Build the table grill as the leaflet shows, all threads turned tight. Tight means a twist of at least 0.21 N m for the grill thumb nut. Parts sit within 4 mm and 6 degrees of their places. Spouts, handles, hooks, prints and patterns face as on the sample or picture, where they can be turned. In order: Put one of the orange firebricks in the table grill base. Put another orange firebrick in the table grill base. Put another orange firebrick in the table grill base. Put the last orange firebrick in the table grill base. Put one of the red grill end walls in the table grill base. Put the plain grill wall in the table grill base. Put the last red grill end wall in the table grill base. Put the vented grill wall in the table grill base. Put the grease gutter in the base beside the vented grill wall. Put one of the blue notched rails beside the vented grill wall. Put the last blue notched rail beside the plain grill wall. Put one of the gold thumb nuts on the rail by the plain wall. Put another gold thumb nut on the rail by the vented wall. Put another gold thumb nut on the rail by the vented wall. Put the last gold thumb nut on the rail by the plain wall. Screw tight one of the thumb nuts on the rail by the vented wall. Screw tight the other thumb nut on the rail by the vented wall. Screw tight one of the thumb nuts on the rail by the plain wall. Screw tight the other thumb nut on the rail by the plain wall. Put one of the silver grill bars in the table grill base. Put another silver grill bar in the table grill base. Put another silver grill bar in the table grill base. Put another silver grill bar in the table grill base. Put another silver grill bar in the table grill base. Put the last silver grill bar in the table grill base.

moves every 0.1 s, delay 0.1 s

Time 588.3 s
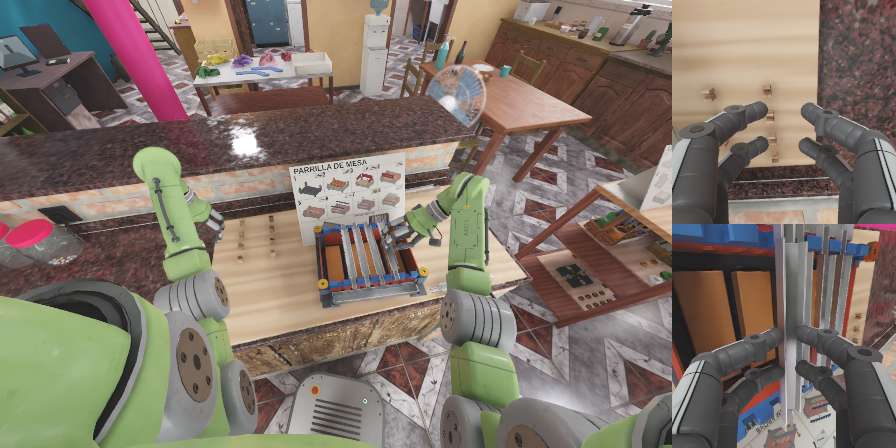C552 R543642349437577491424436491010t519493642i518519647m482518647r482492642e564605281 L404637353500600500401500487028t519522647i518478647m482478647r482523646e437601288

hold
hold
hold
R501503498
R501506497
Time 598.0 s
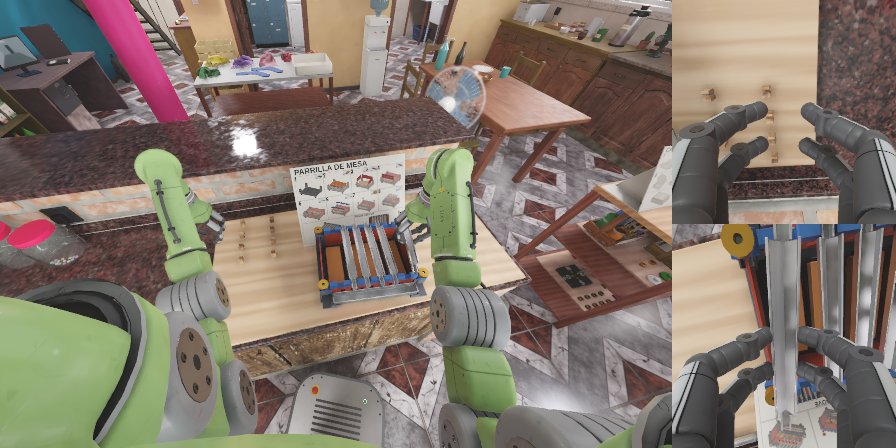C552 R555639352489599497401489497017t519484646i518518646m482517646r482484646e557598281 L404639353500600500401500487028t519522647i518478647m482478647r482523646e437602288

R492508496500494502500
hold
hold
hold
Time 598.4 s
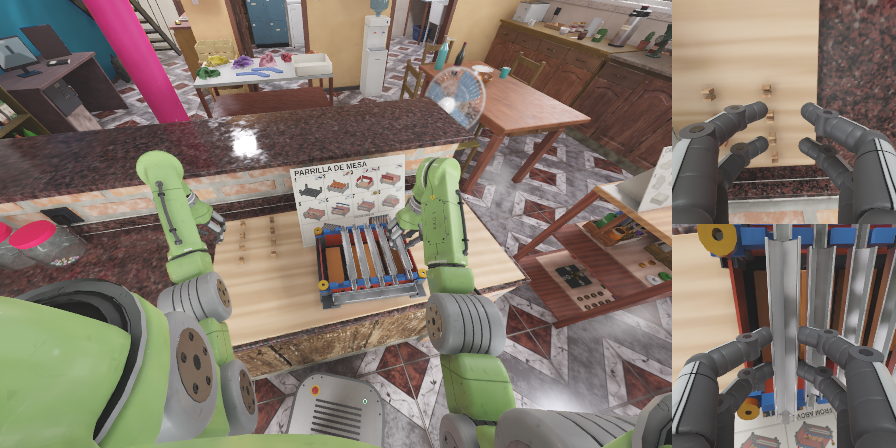C552 R551643351487599496402487488017t519484646i518518646m482517646r482484646e555599278 L404640353500600500401500487028t519522647i518478647m482478647r482523646e437603288

R501499498
R501500498
R501503498500499500500
R502506498
R502508498499499500500
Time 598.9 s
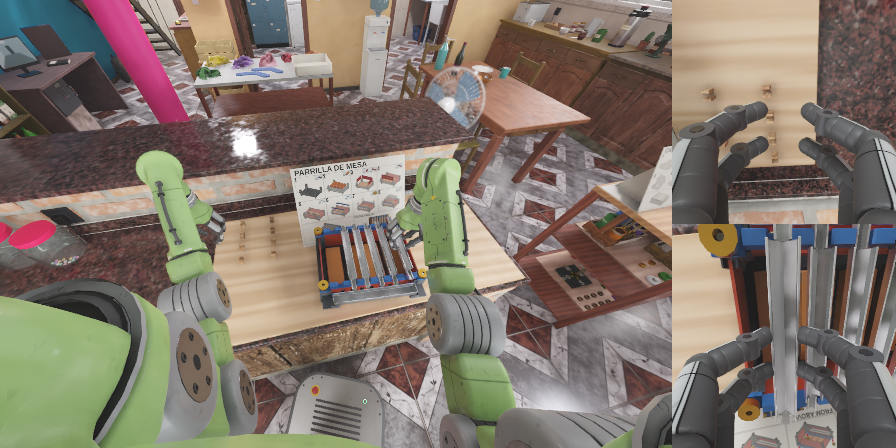C552 R551643351487599496402487488017t519484646i518518646m482517646r482484646e555600278 L404639353500600500401500487028t519522647i518478647m482478647r482523646e437603288

R501507499
R501506500
R500505500
R500504500
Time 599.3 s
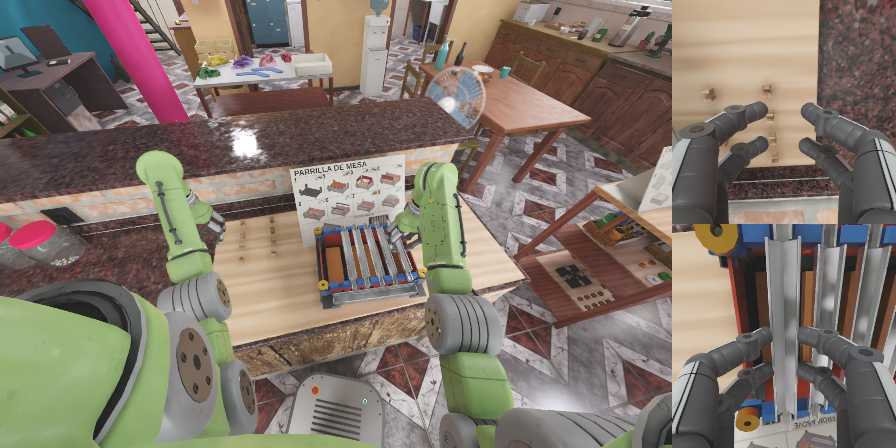C552 R551647351487599495402487487017t519484646i518518646m482517646r482484646e555601279 L404639353500600500401500487028t519522647i518478647m482478647r482523646e437603288

R500502500501500500500
R501502498503500500500
R501503497503500501500
hold
